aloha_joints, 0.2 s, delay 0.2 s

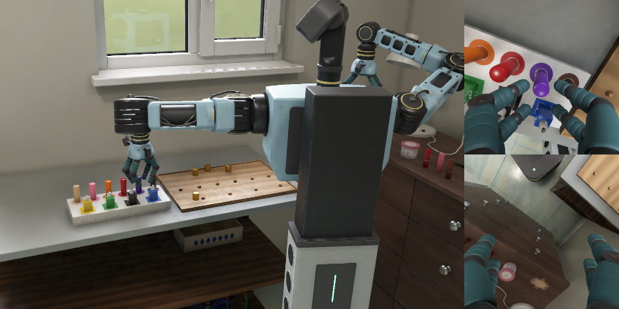R joints 121 57 -95 106 112 -105 -3, 422 -239 1121, 0 0 -100, 57 82 0, 112, tips 19 -66 131, 19 66 131, -19 66 131, -19 -66 131. L joints 78 103 -94 107 88 -74 134, 332 514 864, 0 0 -100, 63 -78 0, 29, tips 18 23 131, 19 -23 131, -19 -22 131, -19 22 131. Torso joints 678. Base. Camera -1201 407 1552, 92 -12 -36, -11 -99 3
[1.353, 1.794, -1.643, 1.876, 1.529, -1.283, 2.334, 0.26, 0.018, 0.023, 0.131, 0.019, -0.023, 0.131, -0.019, -0.022, 0.131, -0.019, 0.022, 0.131, 2.112, 0.999, -1.662, 1.858, 1.962, -1.835, -0.061, 1.00, 0.019, -0.066, 0.131, 0.019, 0.066, 0.131, -0.019, 0.066, 0.131, -0.019, -0.066, 0.131, 0.678, 0.000, 0.000, 0.000]

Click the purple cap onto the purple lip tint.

[1.375, 1.818, -1.588, 1.896, 1.548, -1.357, 2.328, 0.13, 0.018, 0.012, 0.131, 0.019, -0.011, 0.131, -0.019, -0.010, 0.131, -0.019, 0.011, 0.131, 2.112, 0.999, -1.662, 1.858, 1.962, -1.835, -0.061, 1.00, 0.019, -0.066, 0.131, 0.019, 0.066, 0.131, -0.019, 0.066, 0.131, -0.019, -0.066, 0.131, 0.678, 0.000, 0.000, 0.000]
